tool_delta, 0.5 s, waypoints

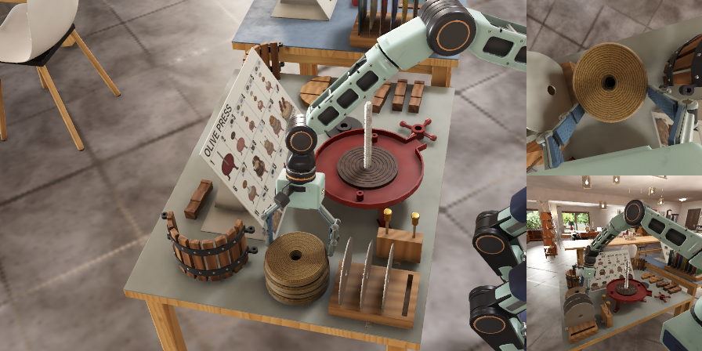R -29 1201 1009, -8 96 -26, -96 0 27, 130. Base. Camera 1274, -6 69 72, 100 9 0

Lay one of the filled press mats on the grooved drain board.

R506500480500500500491 B499500500
